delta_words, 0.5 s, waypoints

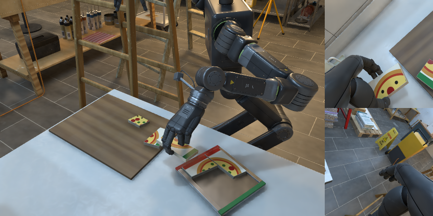R -130 333 1203, 0 100 0, -100 0 1, 96, tips 15 -12 123, 21 106 124, 4 106 125, -13 107 122, -28 104 102. L 42 579 632, -5 100 -4, 69 6 72, 47, tips 15 -16 124, 24 -78 125, 6 -78 125, -10 -42 56, -22 -42 51. Base. Camera 654, 0 57 82, 100 0 0

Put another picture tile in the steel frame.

R right 0 L right 90 down 9 near 106 tipnear 1 cw 10 tipleft 1 close 15t501483498i499508500m499508499r500500501l500500500 B500500500
